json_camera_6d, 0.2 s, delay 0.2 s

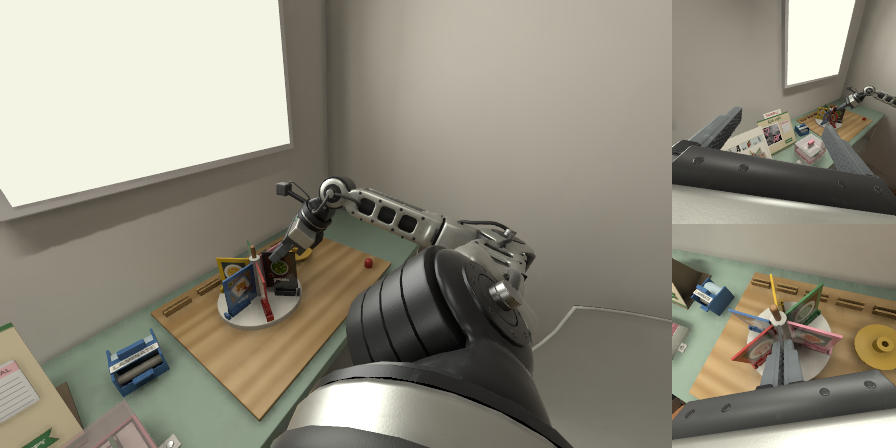R -135 71 580, -67 64 38, 5 -47 88, 3. L -329 139 -185, -30 -35 89, 94 6 34, 110. Base. Head -70 28. Camera 473, 0 -88 -47
{"right": {"position": [-0.135, 0.071, 0.580], "rotation": [-0.743, -0.608, -0.281, 0.054, -0.472, 0.880], "gripper": 0.003}, "left": {"position": [-0.329, 0.139, -0.185], "rotation": [0.179, -0.933, -0.312, 0.937, 0.065, 0.344], "gripper": 0.110}, "base": [0.000, 0.000, 0.000], "head": [-1.229, 0.494]}

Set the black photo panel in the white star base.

{"right": {"position": [-0.136, 0.074, 0.581], "rotation": [-0.744, -0.607, -0.280, 0.055, -0.472, 0.880], "gripper": 0.000}, "left": {"position": [-0.329, 0.139, -0.185], "rotation": [0.180, -0.933, -0.312, 0.937, 0.066, 0.343], "gripper": 0.110}, "base": [0.000, 0.000, 0.000], "head": [-1.227, 0.495]}
